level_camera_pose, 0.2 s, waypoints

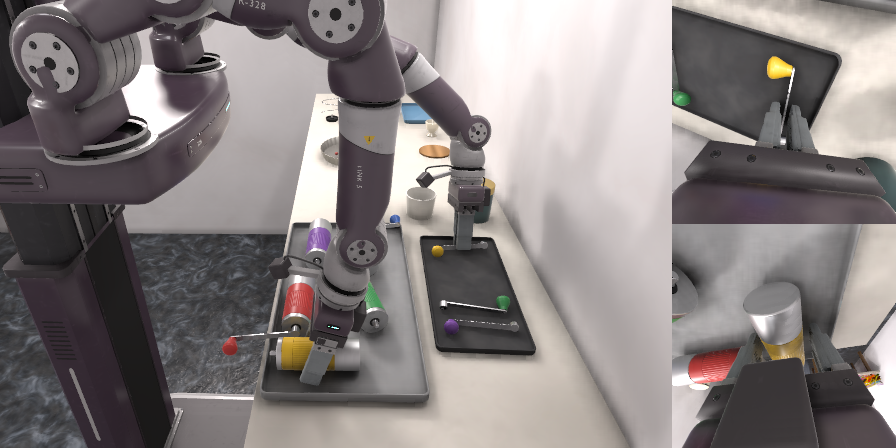R -39 552 537, -31 95 1, -2 0 -100, 68. L 254 554 850, -1 96 -29, -1 29 96, 14. Base. Camera 576, 0 51 86, 100 1 0
R490638384469595501498500400068 L564639463499596471499529596014 B500500500

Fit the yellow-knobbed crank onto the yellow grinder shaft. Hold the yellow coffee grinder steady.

R490638384470595501498500400068 L563639463499596471499529596014
